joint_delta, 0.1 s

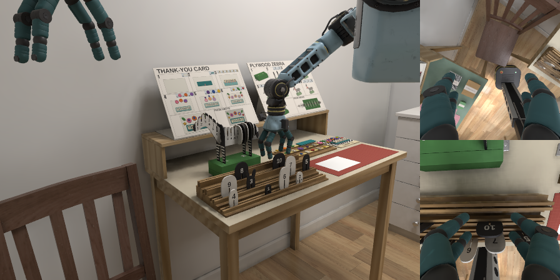R joints 84 74 -124 110 -107 54 -16, 364 -351 103, 0 0 -100, -53 -85 0, 68, tips 19 -42 131, 19 42 131, -19 42 131, -19 -42 131. L joints 120 57 -107 89 -74 99 -59, 497 319 447, 0 0 -100, 0 -100 0, 112, tips 19 66 131, 19 -66 131, -19 -66 131, -19 66 131. Torso joints 848. Base. Camera 107 634 427, 45 -85 -26, -89 -45 -4

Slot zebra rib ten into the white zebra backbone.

R471472495468492466508501t500500500i500500500m500500500r500500500 B500500500
